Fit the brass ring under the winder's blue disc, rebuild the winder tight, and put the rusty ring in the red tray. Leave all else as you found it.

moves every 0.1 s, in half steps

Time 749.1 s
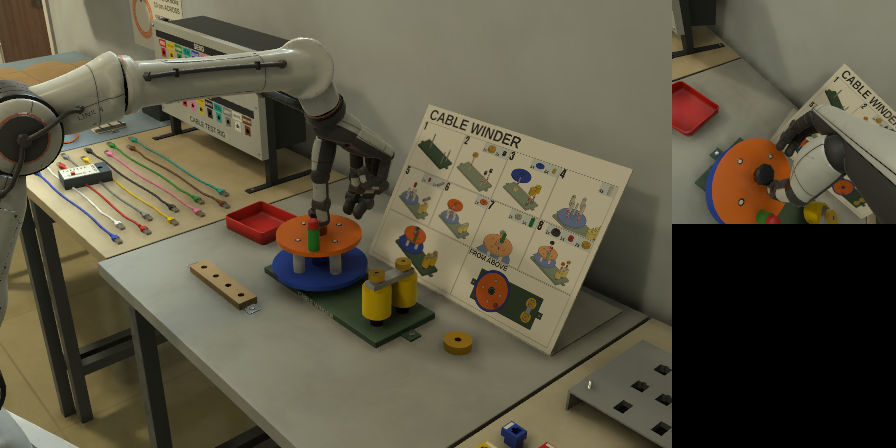C527 R500642551490599490568514572053t517524677i533599678m509598678r486557594l470555585e401576473

R488500546t501511499
R467498535t505508499
R452500517t507502500
R450500491t507496501
R461500469t504492502
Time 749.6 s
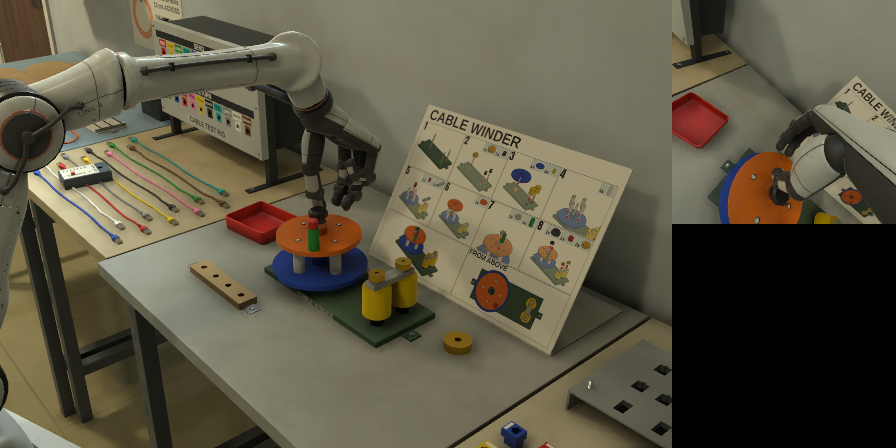C527 R493642558490599490568514572034t524543675i533599678m509598678r486557594l470555585e397575474

R483500454t500489502
R503500449t496490502
R500496456507500493500t493495501
R485494468512500488500t494500500
R483488478516500486500t497503500
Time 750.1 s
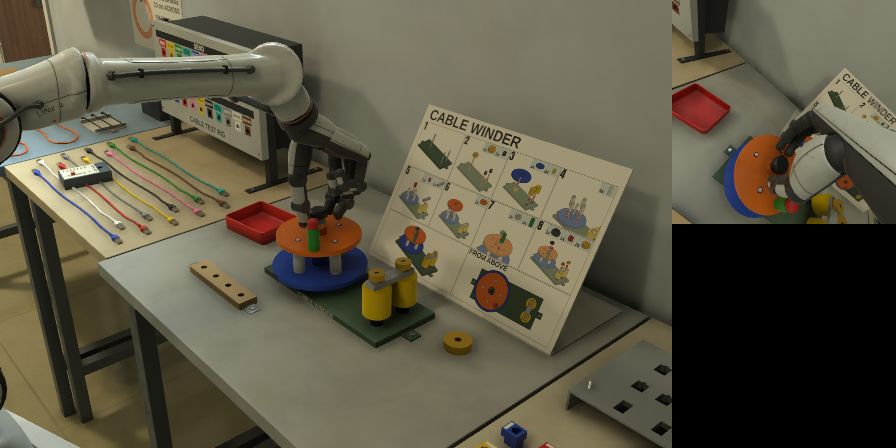C527 R490642548494600493569509572047t522530677i533599678m509598678r486557594l470555585e388571465

R491490491514500486500t500504499
R497494496509500491500
hold
Rt500501500
hold
Rt500502500i500496500m500497500
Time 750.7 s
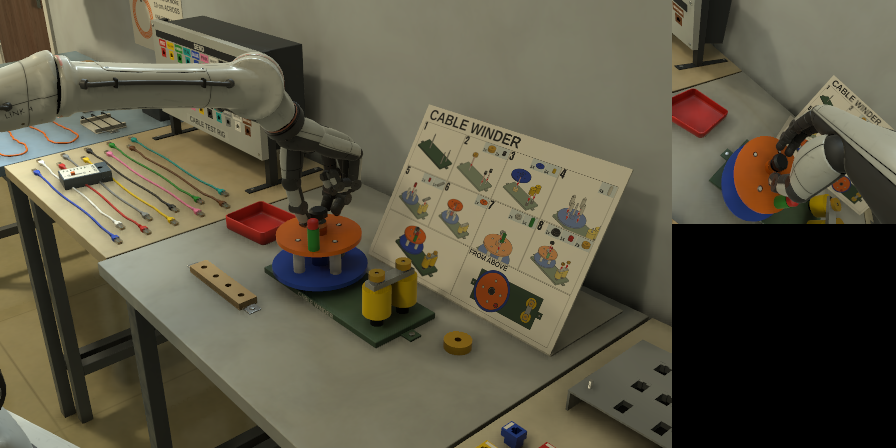C527 R489640547502600502569497573043t521535677i533599678m509598678r486557594l470555585e382569461

Rt500505500i500494500m500495500
R498500498500498500500i500494500m500495500
Rt500504500i500494500m500495500
Rt500504500i500494500m500495500
Rt500504500i500494500m500495500
